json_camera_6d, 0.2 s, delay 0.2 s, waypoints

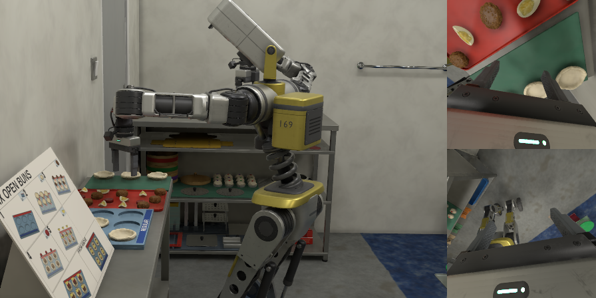R 90 -190 2280, -3 98 21, 52 -17 84, 110. L -338 73 2000, -2 98 20, -75 -15 64, 85. Camera 1429, 3 -98 -21
{"right": {"position": [0.090, -0.190, 2.280], "rotation": [-0.851, -0.133, 0.507, 0.524, -0.166, 0.835], "gripper": 0.110}, "left": {"position": [-0.338, 0.073, 2.000], "rotation": [-0.658, 0.140, -0.740, -0.753, -0.150, 0.640], "gripper": 0.085}}

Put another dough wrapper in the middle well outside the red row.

{"right": {"position": [0.091, -0.190, 2.280], "rotation": [-0.852, -0.132, 0.506, 0.522, -0.167, 0.836], "gripper": 0.110}, "left": {"position": [-0.340, 0.062, 2.050], "rotation": [-0.620, 0.150, -0.770, -0.784, -0.153, 0.601], "gripper": 0.085}}
